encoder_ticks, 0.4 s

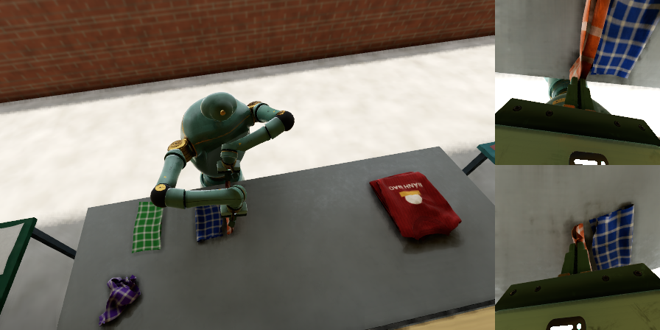R joints 126 41 -105 102 -115 116 49, 521 -221 919, -7 -14 -99, -48 -87 16, 3. L joints 134 -3 -97 111 137 -76 100, 314 -104 922, -7 -13 -99, -49 -86 14, 3. Torso joints 184. Base. Camera 984 -432 1955, -51 35 -78, 61 79 -4
3485,2511,852,3208,745,3363,2606,3,3577,2008,941,3313,3607,1186,3189,3,184,0,0,2048

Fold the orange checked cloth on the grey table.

3451,2330,795,3049,733,3410,2584,0,3465,2176,914,3411,3496,1262,3110,1,184,0,0,2048
